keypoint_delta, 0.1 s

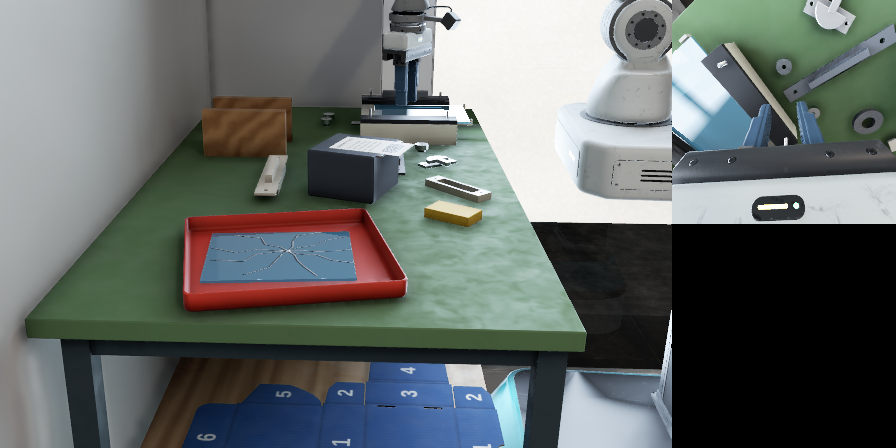R 131 304 1515, 0 100 0, -51 1 -86, 30. Base. Camera 402, 0 34 94, 100 0 0

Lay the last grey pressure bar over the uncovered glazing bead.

R491512461518499484484499517
